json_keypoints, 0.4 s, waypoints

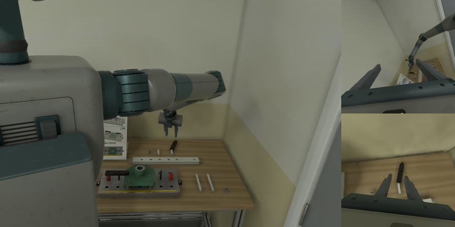R 612 -677 108, 36 -28 -89, -63 -78 -1, 45. L 597 49 616, 4 -100 -7, -94 -2 -35, 128. Base. Camera -497 -53 805, 80 -44 -41, -46 -89 6
{"right": {"points": [569.9, -643.4, 215.3, 632.8, -651.7, 108.4, 592.1, -702.2, 108.0]}, "left": {"points": [591.5, 168.8, 624.3, 527.3, 48.1, 589.9, 666.0, 50.4, 641.4]}, "base": [0.0, 0.0, 0.000]}

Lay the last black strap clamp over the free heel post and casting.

{"right": {"points": [583.7, -668.2, 163.8, 644.8, -677.8, 56.0, 602.1, -726.7, 55.7]}, "left": {"points": [591.4, 169.0, 624.1, 527.1, 48.3, 589.9, 665.8, 50.5, 641.5]}, "base": [0.1, 0.1, 0.000]}
